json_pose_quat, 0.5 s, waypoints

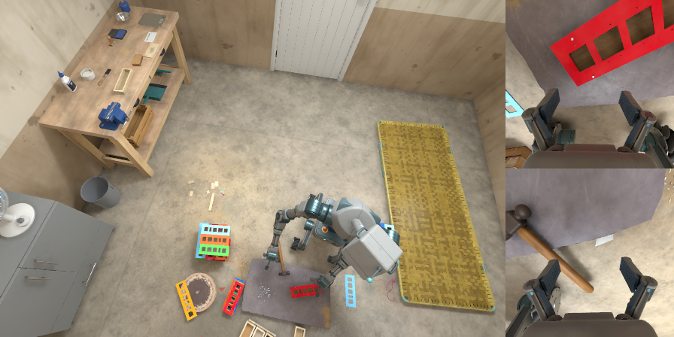R 433 -349 116, 0 0 -100, 0 -100 0, 96. L 449 66 105, 0 0 -100, 0 -100 0, 96. Base. Camera 688 -406 2316, -39 -17 -90, -41 91 0
{"right": {"position": [0.433, -0.349, 0.116], "rotation": [0.002, -1.000, 0.000, 0.001], "gripper": 0.096}, "left": {"position": [0.449, 0.066, 0.105], "rotation": [0.002, -1.000, 0.000, 0.001], "gripper": 0.096}, "base": [0.000, 0.000, 0.000]}

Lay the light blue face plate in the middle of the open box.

{"right": {"position": [0.431, -0.348, 0.114], "rotation": [0.002, -1.000, 0.000, 0.003]}, "left": {"position": [0.412, 0.240, 0.102], "rotation": [0.003, -0.994, -0.107, 0.003]}}
